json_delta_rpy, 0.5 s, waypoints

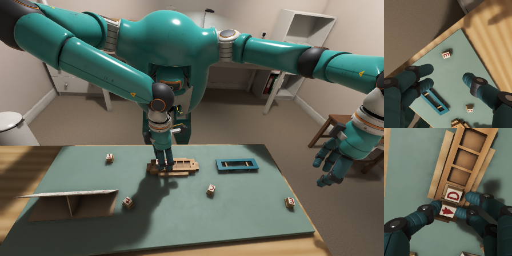R 436 -38 53, 0 0 -100, 94 35 0, 24, tips 0 -17 145, 12 32 146, -12 15 147. L 603 353 188, 0 0 -100, 77 -64 0, 41, tips 0 30 145, 12 -29 146, -12 -29 146. Base. Camera 810 -34 504, -76 17 -63, 14 98 11

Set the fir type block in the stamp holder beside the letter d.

{"right": {"position": {"x": 0.0, "y": -0.1, "z": 0.5}, "rotation": {"roll": 0.0, "pitch": 0.0, "yaw": -1.0}, "grip": 0.22, "thumb": {"thumb_x": 0.0, "thumb_y": -2.5, "thumb_z": -0.2}, "index": {"index_x": 0.0, "index_y": 2.5, "index_z": 0.0}, "middle": {"middle_x": 0.0, "middle_y": 2.5, "middle_z": -0.1}}, "left": {"position": {"x": 0.0, "y": -0.2, "z": -32.5}, "thumb": {"thumb_x": 0.0, "thumb_y": 0.1, "thumb_z": -0.1}, "index": {"index_x": 0.0, "index_y": -0.6, "index_z": -0.1}, "middle": {"middle_x": 0.0, "middle_y": -0.6, "middle_z": 0.0}}, "base": {"forward": -0.1, "left": -0.1, "turn_left": 0.0}}
